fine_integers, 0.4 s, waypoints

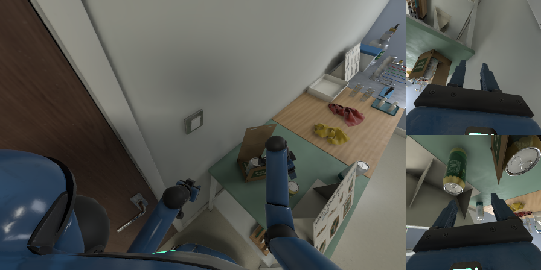R 577 -261 230, 15 -53 -84, 90 43 -11, 78. L 380 148 187, 56 -9 -82, 15 99 0, 36. Base. Camera 104 22 918, 62 19 -76, 29 -96 0
57718,-26075,22958,13855,22764,-5416,7787,38042,14823,18653,1958,25294,-647,3562,0,0,0

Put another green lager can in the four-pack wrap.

53988,-28926,23027,17804,17964,-7317,7786,38067,14798,18629,1958,25295,-646,3562,3,0,1
